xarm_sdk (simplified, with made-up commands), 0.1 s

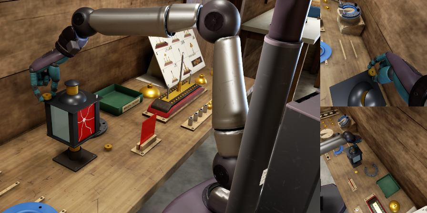R 546 265 231, 0 0 -100, 52 85 0, 4, tips -1 32 124, 31 59 126, 7 44 70, -9 39 64, -21 40 56. Camera -295 596 665, 65 -60 -46, -64 -76 8
arm.set_servo_cartesian([545.5, 264.7, 230.6, 179.9, -0.1, 148.6])
arm.set_gripper_position(38)
arm.move_thumb(-0.7, 32.5, 124.4)
arm.move_index(31.0, 59.4, 126.1)
arm.move_middle(7.0, 44.1, 70.0)
arm.move_ring(-9.3, 39.5, 63.7)
arm.move_little(-20.8, 40.3, 56.5)

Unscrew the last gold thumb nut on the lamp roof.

arm.set_servo_cartesian([545.5, 264.7, 230.9, 179.8, 0.0, 148.6])
arm.set_gripper_position(133)
arm.move_thumb(11.6, 24.9, 124.4)
arm.move_index(19.1, 67.1, 126.0)
arm.move_middle(6.9, 44.1, 69.2)
arm.move_ring(-9.4, 39.5, 63.9)
arm.move_little(-20.6, 40.3, 56.5)
